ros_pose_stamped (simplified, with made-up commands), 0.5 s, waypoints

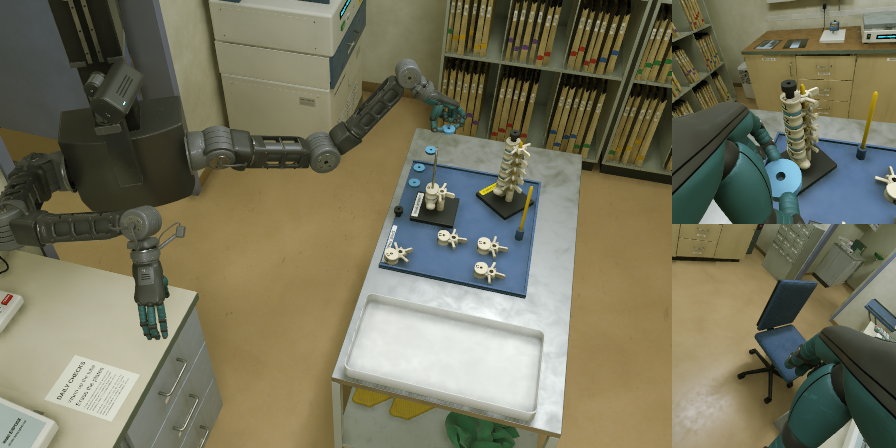R 592 72 326, 3 2 -100, 99 -12 3, 96, tips 15 -12 123, 21 106 124, 4 106 125, -13 107 122. L 69 938 288, 42 4 -90, 9 -100 0, 20, tips 17 -22 107, 17 -70 107, 6 -45 63, -10 -43 56. Base. Camera 1598 290 1604, -68 13 -72, 21 98 -2
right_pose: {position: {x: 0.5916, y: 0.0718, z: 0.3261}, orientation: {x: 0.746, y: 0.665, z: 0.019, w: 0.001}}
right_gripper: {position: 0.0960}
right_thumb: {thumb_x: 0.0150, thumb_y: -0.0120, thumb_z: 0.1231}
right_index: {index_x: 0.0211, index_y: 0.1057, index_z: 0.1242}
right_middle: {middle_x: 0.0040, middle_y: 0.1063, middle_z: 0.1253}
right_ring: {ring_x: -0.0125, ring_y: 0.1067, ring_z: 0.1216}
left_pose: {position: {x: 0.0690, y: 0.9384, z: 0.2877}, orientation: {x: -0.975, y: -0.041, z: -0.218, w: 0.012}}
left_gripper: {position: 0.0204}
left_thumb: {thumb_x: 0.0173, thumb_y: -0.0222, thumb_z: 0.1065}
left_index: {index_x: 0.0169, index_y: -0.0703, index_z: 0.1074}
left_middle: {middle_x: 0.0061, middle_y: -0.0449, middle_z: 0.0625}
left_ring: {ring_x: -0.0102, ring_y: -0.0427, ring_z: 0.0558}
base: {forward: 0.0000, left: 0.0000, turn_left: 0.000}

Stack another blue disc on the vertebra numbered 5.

right_pose: {position: {x: 0.5915, y: 0.0717, z: 0.3261}, orientation: {x: 0.746, y: 0.665, z: 0.019, w: 0.001}}
right_thumb: {thumb_x: 0.0149, thumb_y: -0.0120, thumb_z: 0.1231}
left_pose: {position: {x: 0.1182, y: 0.8900, z: 0.2792}, orientation: {x: -0.975, y: -0.039, z: -0.221, w: 0.006}}
left_gripper: {position: 0.0054}
left_thumb: {thumb_x: 0.0176, thumb_y: -0.0287, thumb_z: 0.1040}
left_index: {index_x: 0.0181, index_y: -0.0622, index_z: 0.1048}
left_middle: {middle_x: 0.0061, middle_y: -0.0449, middle_z: 0.0624}
left_ring: {ring_x: -0.0102, ring_y: -0.0418, ring_z: 0.0562}
